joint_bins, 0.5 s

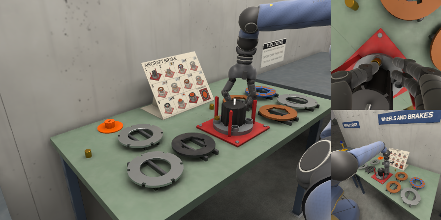R joints 35 134 -38 116 -73 36 -99, 328 -752 79, 6 7 -100, -96 -26 -8, 27, tips 0 -27 177, 15 23 178, -15 24 178. Torso joints 305. Base. Camera 244 291 513, 34 -85 -41, -94 -35 -4

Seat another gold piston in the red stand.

129 126 124 129 130 124 129 38 128 129 128 128 128 128 128 128 128 128 128 128 128
